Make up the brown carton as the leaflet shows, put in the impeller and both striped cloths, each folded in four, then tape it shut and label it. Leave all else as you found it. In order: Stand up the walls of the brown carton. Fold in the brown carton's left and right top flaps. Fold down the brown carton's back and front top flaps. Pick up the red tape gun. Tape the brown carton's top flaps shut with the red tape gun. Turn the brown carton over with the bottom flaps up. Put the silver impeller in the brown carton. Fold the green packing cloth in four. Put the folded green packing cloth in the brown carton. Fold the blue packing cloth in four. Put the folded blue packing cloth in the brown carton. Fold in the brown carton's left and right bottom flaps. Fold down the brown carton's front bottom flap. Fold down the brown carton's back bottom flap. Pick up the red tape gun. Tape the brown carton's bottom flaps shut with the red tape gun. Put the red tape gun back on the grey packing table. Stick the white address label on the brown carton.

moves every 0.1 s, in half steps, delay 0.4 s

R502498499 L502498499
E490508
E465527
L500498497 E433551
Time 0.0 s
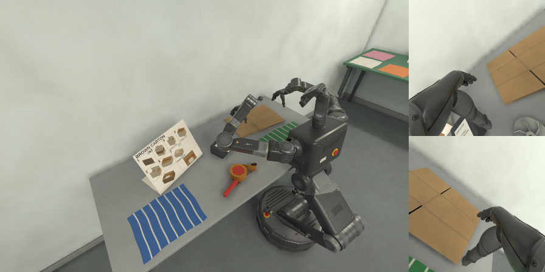C542 R629728580500600500450500587096t515488623i521606624m504606625r487607622l472604602e713712562 L547719527500600500550500413096t515512623i521394624m504394625r487393622l472396602e512700448

E410568
E407570
E428555
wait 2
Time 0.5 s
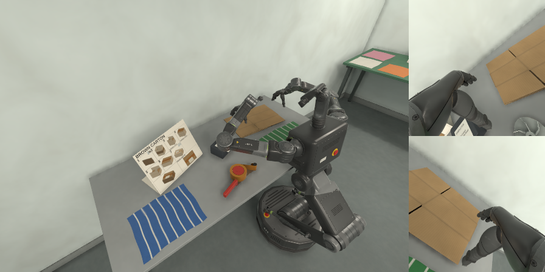C542 R629728580500600500450500587096t515488623i521606624m504606625r487607622l472604602e714712562 L547719527500600500550500413096t515512623i521394624m504394625r487393622l472396602e512700448

hold
hold
hold
hold
hold
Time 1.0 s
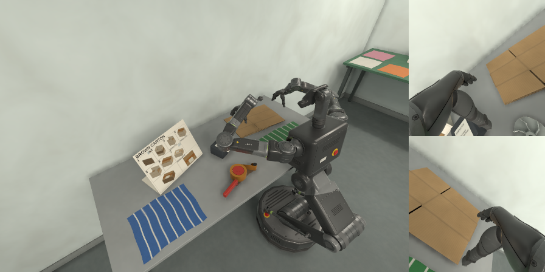C542 R629728580500600500450500587096t515488623i521606624m504606625r487607622l472604602e714712562 L547719527500600500550500413096t515512623i521394624m504394625r487393622l472396602e512700448

L496506505512500508500
L489514510523500512500
L485522513529500518500
L485522513530500516500
L485522513529500518500
L485522513530500516500
L485522513531500518500
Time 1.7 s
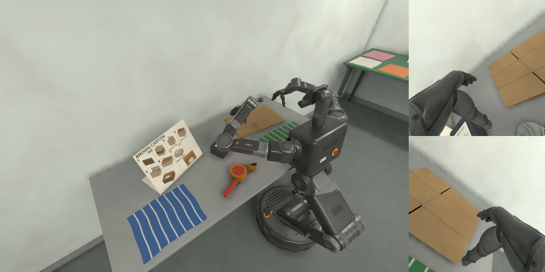C542 R629728580500600500450500587096t515488623i521606624m504606625r487607622l472604602e714712562 L545721529496600507550508414096t515512623i521394624m504394625r487393622l472396602e512702447

L487522514531500518500
L485522513531500518500
L485522513530500516500
L485524513530500516500
L485524515529500518500e503532484
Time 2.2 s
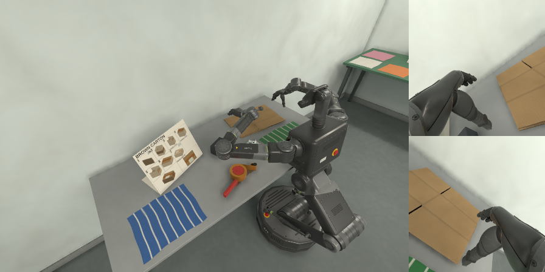C542 R629728580500600500450500587096t515488623i521606624m504606625r487607622l472604602e714712562 L541726533482593531546536419096t515512623i521394624m504394625r487393622l472396602e510709440

L486524516529500518500e504532486
L485522515531500518500e505534489
L485524515532500517500
L484526517531500518500
L484524517529500518500
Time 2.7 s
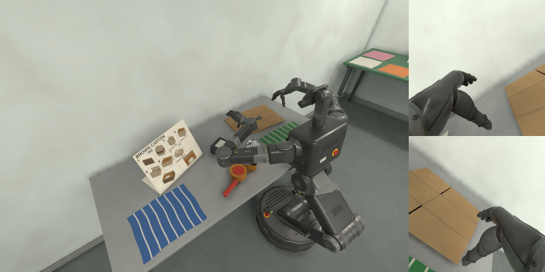C542 R629728580500600500450500587096t515488623i521606624m504606625r487607622l472604602e714712562 L537732538470579553539561431096t515512623i521394624m504394625r487393622l472396602e510718434

L485522515528500517500
L491514509519500511500
hold
hold
hold
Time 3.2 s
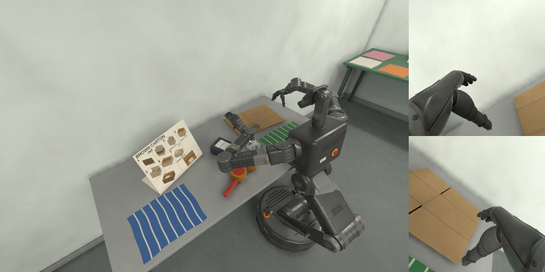C542 R629728580500600500450500587096t515488623i521606624m504606625r487607622l472604602e713713562 L532737543459558570529581449096t515512623i521394624m504394625r487393622l472396602e512727432

hold
L501496498
L502494496
hold
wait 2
E501499
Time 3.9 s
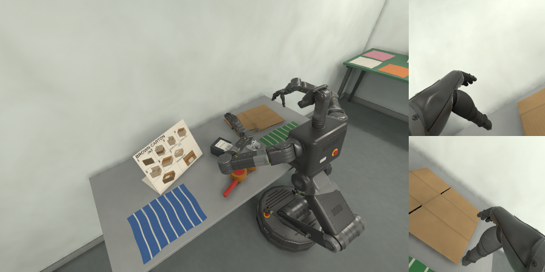C542 R629728580500600500450500587096t515488623i521606624m504606625r487607622l472604602e713713562 L531739544457550575525587456096t515512623i521394624m504394625r487393622l472396602e513730432

E516493
E543480
E578465
E610450
E635439
E647433
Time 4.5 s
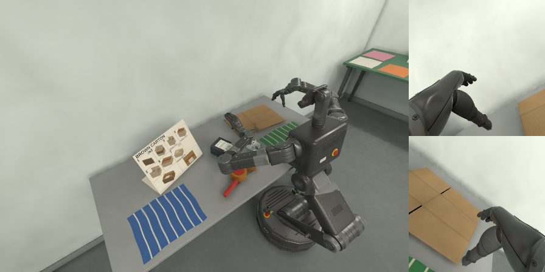C542 R629728580500600500450500587096t515488623i521606624m504606625r487607622l472604602e713713562 L531739544457550575525587456096t515512623i521394624m504394625r487393622l472396602e513730432

E645433
E630440
E603453
E568469
hold
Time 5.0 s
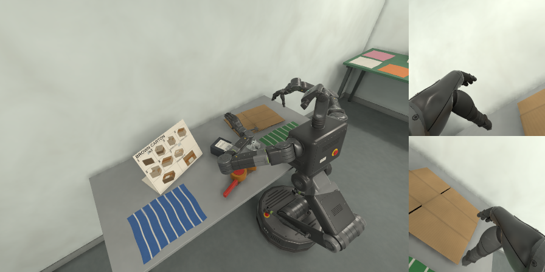C542 R629728580500600500450500587096t515488623i521606624m504606625r487607622l472604602e713713562 L531739544457550575525587456096t515512623i521394624m504394625r487393622l472396602e513730432

hold
hold
hold
hold
hold
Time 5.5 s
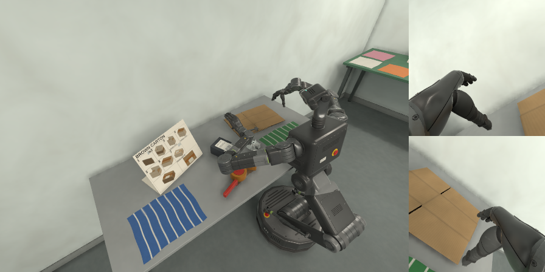C542 R629728580500600500450500587096t515488623i521606624m504606625r487607622l472604602e713713562 L531739544457550575525587456096t515512623i521394624m504394625r487393622l472396602e513730432

hold
E489502
E466506
E433511
E399517
E372521
E356524
E353524
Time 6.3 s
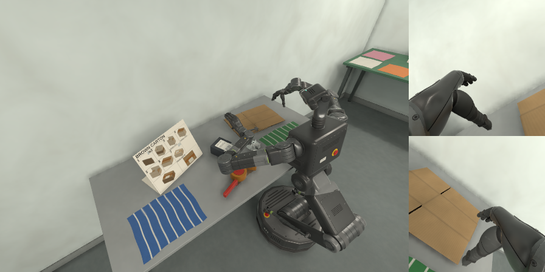C542 R629728580500600500450500587096t515488623i521606624m504606625r487607622l472604602e713713562 L531739544457550575525587456096t515512623i521394624m504394625r487393622l472396602e513730432

E363523
E387519
E421513
hold
hold
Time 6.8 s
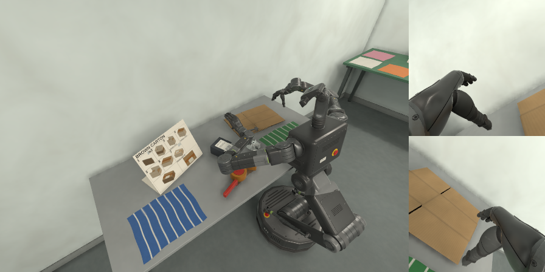C542 R629728580500600500450500587096t515488623i521606624m504606625r487607622l472604602e713713562 L531739544457550575525587456096t515512623i521394624m504394625r487393622l472396602e513730432

hold
hold
hold
hold
hold
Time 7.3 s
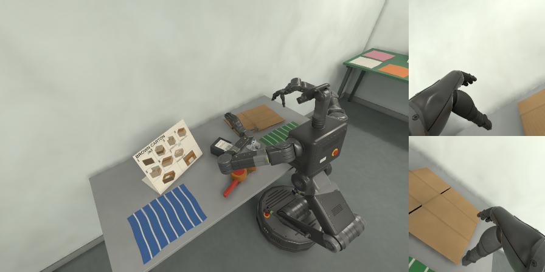C542 R629728580500600500450500587096t515488623i521606624m504606625r487607622l472604602e713713562 L531739544457550575525587456096t515512623i521394624m504394625r487393622l472396602e513730432

Lt503498501i500498499
Lt530479502i501490496m500493499r500498499
Lt555449491i503474485m500482496r499488496l498497498
Lt554422471i505467477m500469489r497480491l494491493
Lt519413454i505473478m500464480r496469480l490483485
Lt488434461i503483483m500477485r496476483l491484485
Li501493492m501489491r498487489l494490489
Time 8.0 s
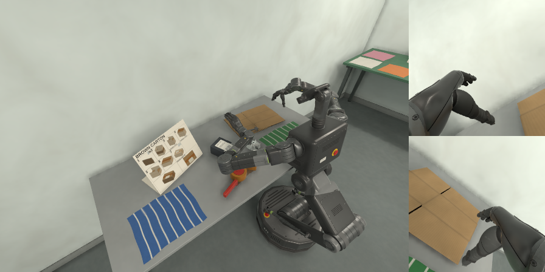C542 R629728580500600500450500587096t515488623i521606624m504606625r487607622l472604602e713713562 L531739544457550575525587456096t535501626i522389622m504389625r487392621l472395602e513730432

Lt485487493i500497496m501495495r499495494
Lt491495499i500500499m500496496
Rt504502501i500502499 Li500499499m500497497
Rt531521502i501510496m500507499r500502499 Li500499499
Rt555551491i503526485m500518496r499512496l498504498 Lt499499499
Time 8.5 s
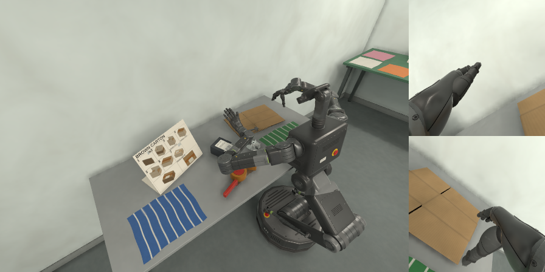C542 R629728580500600500450500587096t515488623i521606624m504606625r487607622l472604602e713713562 L531739544457550575525587456031t562400576i526358600m504350605r483358601l462380589e513730432

Rt553578471i505533477m500531489r497520491l494509493 Lt501500499i500498497
Rt518587455i504527478m500536480r496532480l490515487 Lt501500499i500499498
Rt488566461i503517483m501523485r496524483l491515485 Lt500500499
Ri501507492m501511491r498513488 Li501497496
Rt486513494i501503496m500505495r499504495l497506493
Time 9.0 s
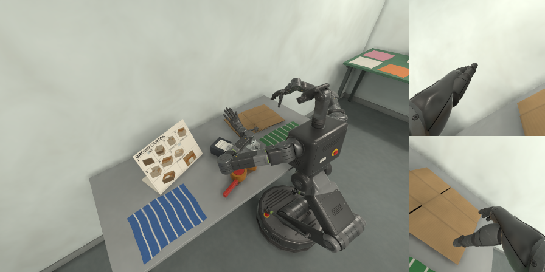C542 R629728580500600500450500587085t561521621i523622616m504620623r487615619l471606601e713713562 L531739544457550575525587456029t556396575i526358600m504347602r482356597l461380589e513730432

Rt491505499m500504496r500503496
R499498497497504501500t495503499i500501499 L507498499501500494500i500497496
R497502497493510506500i500501499r500501499l499502497 L518500499497498481500
R495504496487516509500t499501499i500501498 L529502500494496469500
R495506496484518510500t501500499i500502497 L531500499492496464500e504498526
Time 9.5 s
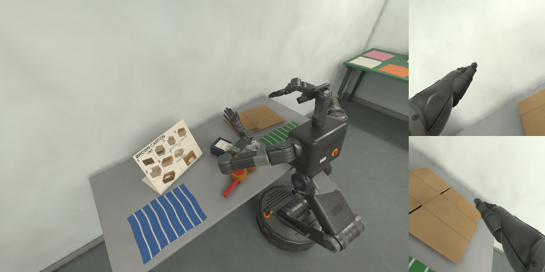C542 R629728580500600500450500587029t560601576i526641601m504651604r483643599l461620589e713713562 L531739544457550575525587456028t556396574i527359600m504347602r482356597l461380589e513730432

R495506498484518510500 L530500501492496464500e502496525
R495504498484518510500t499500500 L529498500492496464500e502496525
R495504498484520510500 L529498500492496464500l499497497e502500525
R496504500484520512500 L526494501492496464500e503498523
R496504500484518512500 L525492503494496464500e503496523
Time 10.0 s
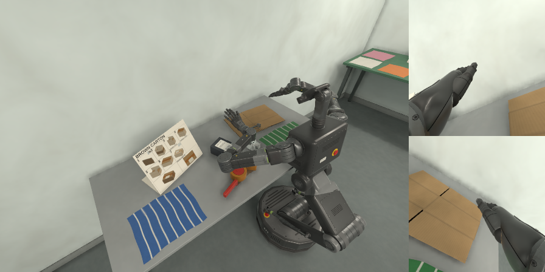C542 R628729579494599491459506591028t556604574i526640601m504653602r483645598l461620588e713713562 L536740544467561572543578454029t556396574i526359600m504347602r482355597l461380589e513731436

R497504503484518510500 L523494502494496464500l499498497
R495504502484518510500 L522494501492496464500
R495502502484520510500 L519490502492498464500l500500499
R497502503484520510500 L515488505492496464500
R498502505484518510500 L514488504492496464500
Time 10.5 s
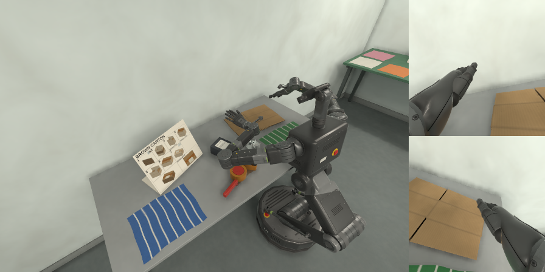C542 R626731579482596480473515595028t555604574i526640601m504653602r483645598l461620588e712715562 L543740545485572567565558452029t556396574i526359600m504347602r482355597l460377586e514730441

R498502505484518510500 L514490504492496464500
R499502506484518510500 L510490502494496464500
R499502506484520510500 L509488504494496464500
R499502508484520510500 L506488505493496462500e498492505
R499502508484520510500 L506488507493498462500
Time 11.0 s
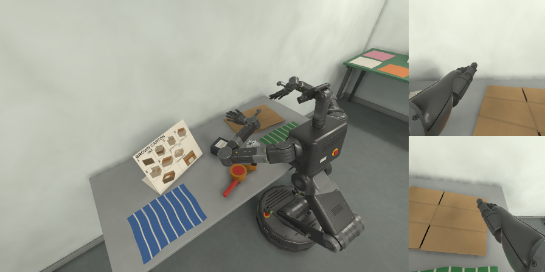C542 R624732580470591471486526595028t555604574i526640601m504653602r483645598l461620588e712717561 L548738546507578562581532451029t556396574i526359600m504347602r482355597l460377585e514729446

R499504508484518510500 L502488505492498464500
R500504509486518511500 L501488507494496464500
R500502511486518511500 L499488506494496464500
R501502512484518510500 L497490507494496464500
R501502512484518510500 L493490506492496464500
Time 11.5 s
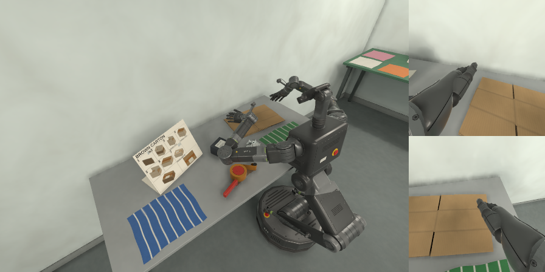C542 R623732582457583465499539592028t555604574i526640601m504653602r483645598l461621588e713719561 L551736547529576558588503453029t556396574i526359600m504347602r482355597l460377585e514728448

R503504512484520510500 L492492507492496464500
R503504512484520510500 L492492507492496464500
R505504513484520510500 L490492508494496464500
R505504513484518510500 L488494508494496464500
R505504513484518510500 L485496509494496464500
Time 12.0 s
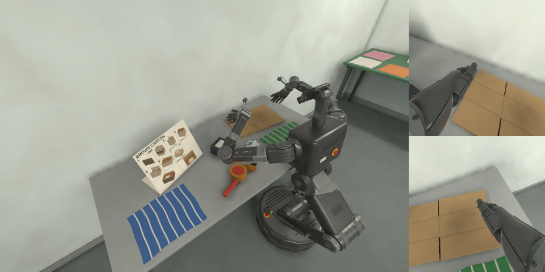C542 R623733585444574462509551586028t555604574i526640601m504653602r483645598l461621588e714721560 L551734549549567556586473457029t556396574i526359600m504347602r482355597l460377585e515728448

R505504513484518510500 L483496508492498464500e500502500
R507504514484520510500 L482498510492498464500
R508504517486520511500 L481498509494496464500
R509506515484518510500 L481502509495496463500
R509506515484518510500 L479504508492496464500
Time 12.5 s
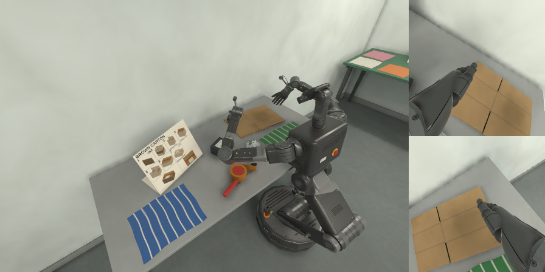C542 R623735588432563462517563576028t555604574i526641601m504653602r483645598l461621588e716724559 L549732552566552554575446461029t556396574i526359600m504347602r482355597l460377585e515730448

R510508516484518510500 L478506510492496464500
R510508518484520510500 L476504509492496464500
R512506518484520510500 L476508509494496464500
R510508516484520510500 L476510509494496464500
R512508516486518511500 L474512508492496464500
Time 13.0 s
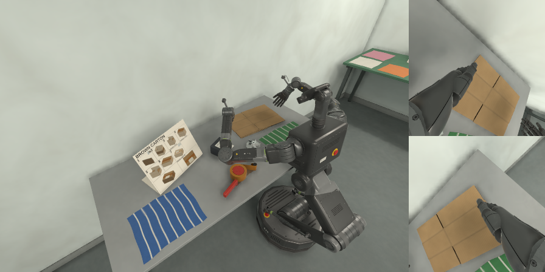C542 R625736593422552467522574563028t555604574i526641601m504653602r483645598l460621588e719726557 L544732554578533553555423467029t556396574i526359600m504347602r482355597l460377585e516732449

R514508517484518510500 L474514508492496464500
R512506516487516509500 L477512507494496469500
Rl500502497
hold
L501498498
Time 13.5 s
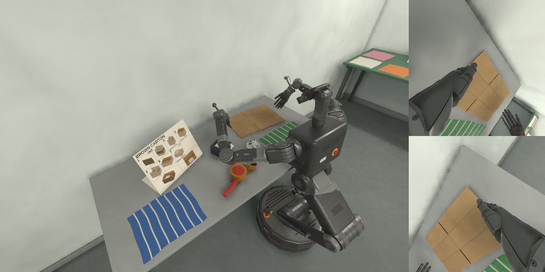C542 R627738598412541474524584549028t555604574i526641601m504653602r483645598l460621588e722728555 L538734557583511554529408474029t556396574i526359600m504347602r482355597l460377585e518735451

L501500498500500500500
hold
L501498498
hold
hold
R500496496
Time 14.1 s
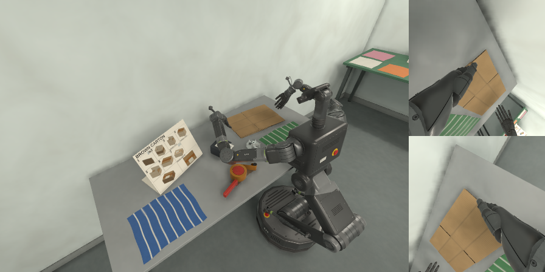C542 R628739600410537477524587544028t555604574i526641601m504653602r483645598l461621588e723729555 L536735558583503555520405476029t556396574i526359600m504347602r482355597l460377585e519737453

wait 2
R501496498
hold
R501498498
R499508497 L501508498
R497518497 L503518499
R495524496 L504526500
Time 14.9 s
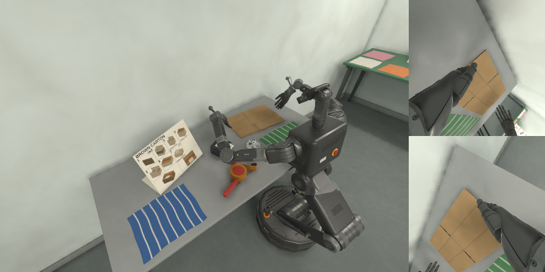C542 R628738599410537477524587544028t555604574i526641600m504653602r483645598l461621588e723729555 L536735558583503555519405476029t556396574i526359600m504347602r482355597l460377585e519737453

R496526494 L506526501
R496526494l499502497 L506526501
R497526497 L504524500
R497518497 L503516499
hold
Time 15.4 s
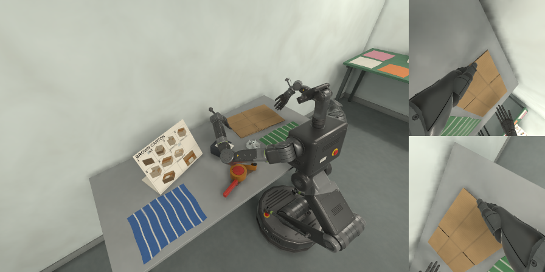C542 R627742599410537477524587544028t555604574i526641600m504653602r483645598l461621587e724730554 L536739558583503555519405476029t556396574i526359600m504347602r482355597l460377585e520739452

hold
L501498498
hold
hold
R500498496502500501500 L503500497502500501500i500500499
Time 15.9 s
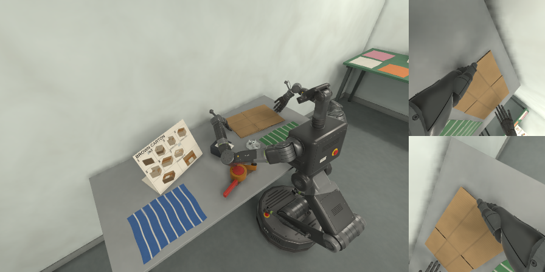C542 R626747599410537477524587544028t555604574i526641600m504653602r483645598l460621588e724732553 L537743559583503555519405476029t556396574i526359600m504347602r482355597l460377585e520741452

R497500492504500502500 L506500496504498502500
R497502492505502502500 L508500497505498502500
R497502492505502502500 L508502497505498502500i500499499
R497500492505500502500 L508502497505498502500i501496495
R497500492505500502500 L508502497504498502500
R497502492505500502500 L508504497504498502500
R497502492 L506504496m499499500
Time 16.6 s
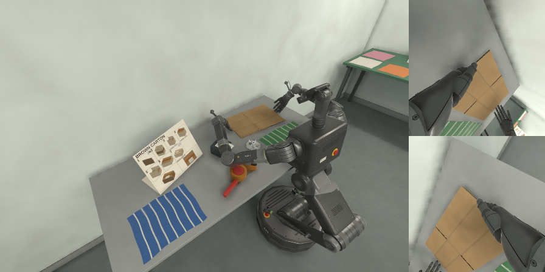C542 R626747598409536478523586546028t555604574i526641600m504653602r483645598l460621588e725732553 L538744559583503556521406474028t556396574i526361602m505347602r482355597l460377585e520742451

Li500497496r500500501
L501502498501500498500m498499498
L501502498m497501501r499499499
Lm497499499
Lm497498497r499499498
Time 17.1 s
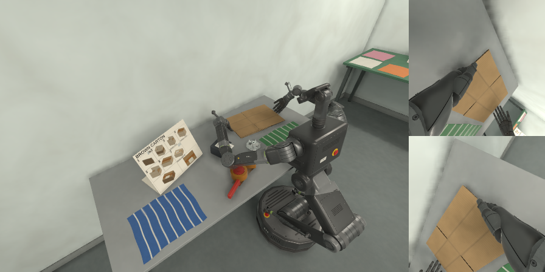C542 R625748596409536480522584549028t555604574i526641600m505653602r483645598l460621588e726733552 L540744558582503558523407471028t556396574i527360601m506347603r483356598l460377585e521743449

R493498497m499501500
R487498494501500498500 Lm498496495r499498498
R485494493 Lm498497496
R488486492501500498500m499498502 Lr498498498
R490480493503500499500m499497503 Lr498498497
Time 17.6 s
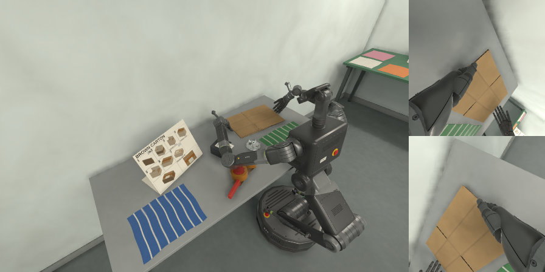C542 R625748596409536480522584549028t555604574i526641600m505653602r483645598l460621587e726733552 L540744558582502558523407471027t556396574i526360601m505348604r483356599l460377585e521743449

R490476493503500497500m499498502 Lm497498498r498499498
R490478493m500499501 Lr498498497
R492476494501500498500r500498502
R491478496501500498500 Lm498497497
R490478493501498498500m500498502r500497503
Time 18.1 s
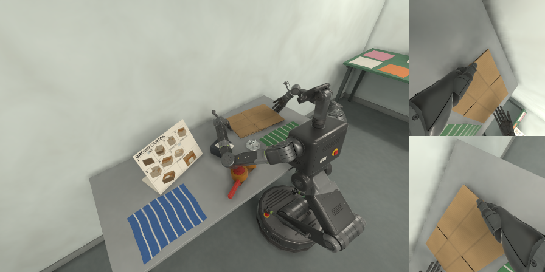C542 R623746596410539481525583550029t555604574i526641600m504654601r482646596l460621587e724733553 L540744558582502558523407471028t556396574i526360601m505347602r483356598l460377585e521743449

R489478495501498498500m500497503r500497503 Lm498497496
R490478493501498498500 Lm498497495
R490484493r500497504 Lm498497496
Rm500497504r500498503
Rr501497504l500502497
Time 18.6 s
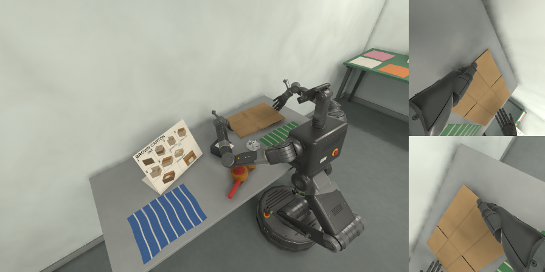C542 R622742595411542481527581551029t555604574i526641600m504655600r482646595l460622587e721731555 L540744558582502558523407471028t556396574i526360601m504347603r482355597l460377585e521743448

R495496496501500503500m501496505r501496505
Rm501495505
Ri500500499r500496505
R493498497m500495505r500496505 Lr498499499
R491498496
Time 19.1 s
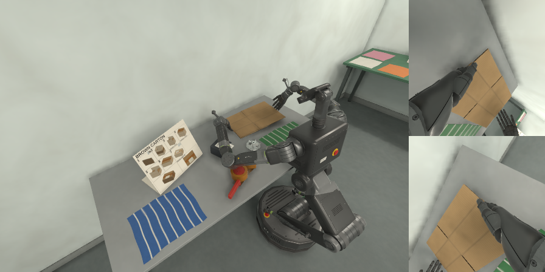C542 R621740595412543481529581552029t555604574i526641600m504655600r482646596l460622587e720729556 L540744558582502558524407471028t556396574i526360601m504347602r482355597l460377585e521743448

R487498494i500501499m500495506
R486496492i501504495r500495505 L501504498
R486496492
Rr500496504 Lm497498498r498500500
Lm497499499
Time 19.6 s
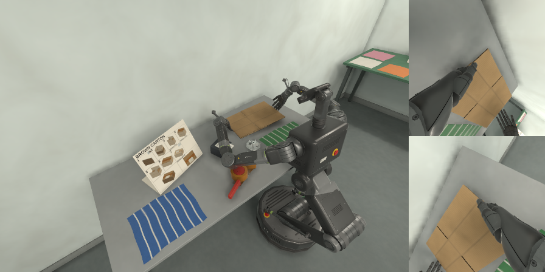C542 R621740595412544482529580552027t555604574i526639602m504654601r482646597l461622587e720729556 L540744558582503558524407471028t556396574i526360601m504346601r482355597l460377585e521743448

Ri500503496
Rr500496505 Lm497497496r498501501
Lm497498497
R490496493r500495505 L504506500500500496500
R488498492m500494506 Lr499502502
R484498491r500496504 Lm497499499
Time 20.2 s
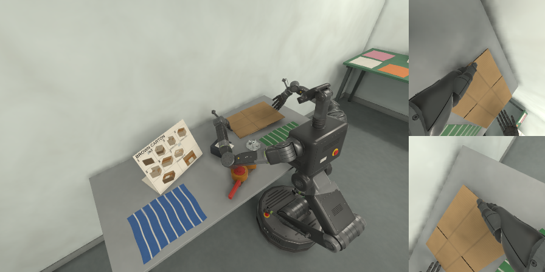C542 R620740594412544482530580552028t555604574i526640601m504654601r482645597l461622587e719730556 L539744558581503558525407471029t556396574i526360601m504346601r482354596l460377585e520743448

R484498491r500495505 Lm497500499
R484496491m500494507
R486496492498498505500m500493508 L505504498r499502503
R488496492r500494507 Lm497500500
Rr500494507
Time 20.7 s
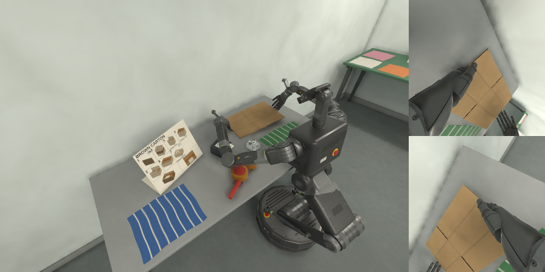C542 R619740594412545482530580552028t555604574i526640601m504654601r482646596l461622587e718730557 L539744558581504558525408471029t556396574i526359601m504346601r482354596l460377585e520743448

Rm500492509r500494507 Lr498503503
R488494492r500493508
R486486492498498504500 Lm497500501
R483478490499498502500 Lr497503503
R483474488500498500500
